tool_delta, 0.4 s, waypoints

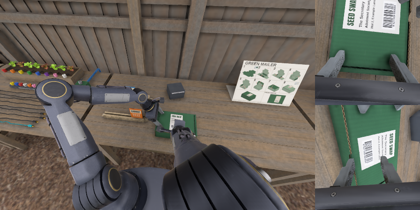R 108 586 317, 9 80 59, 12 -60 79, 48. L 22 611 401, 51 86 -4, -14 3 -99, 84. Base. Head 8 50. Camera 702, 0 77 64, 100 0 0

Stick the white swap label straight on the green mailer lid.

R501532530555500500500 L497500503500499500501 B500500500 E500500
